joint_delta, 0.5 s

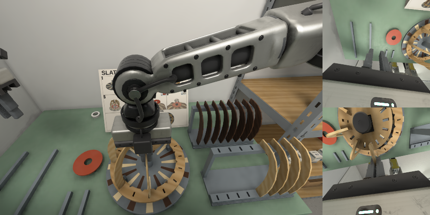R joints 112 5 -101 108 -71 75 90, 309 49 205, 0 0 -100, 14 -99 0, 4. L joints 133 78 -119 102 -79 102 22, 379 421 271, 0 0 -100, -2 -100 0, 18. Torso joints 420. Base. Head 2 38. Camera 126 4 506, 78 3 -62, 4 -100 0

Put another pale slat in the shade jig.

R493492495495491493503496
